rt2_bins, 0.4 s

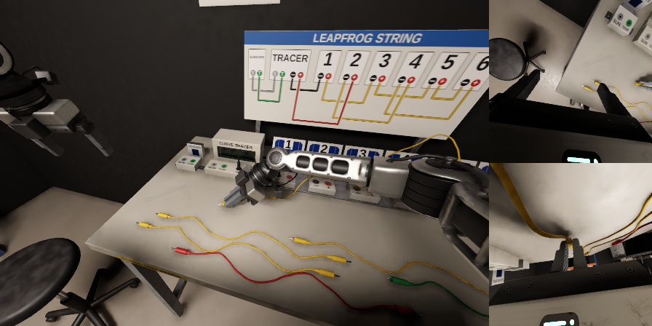R 478 49 24, -9 70 -71, -99 -13 0, 11. L 470 390 219, 26 0 -97, 0 -100 0, 110. Base. Head 0 37. Camera 127 0 438, 80 0 -60, 0 -100 0

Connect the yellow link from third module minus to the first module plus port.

0 134 106 155 88 98 159 254 128 128 128 128 128 128 0 128 128 128 128 128
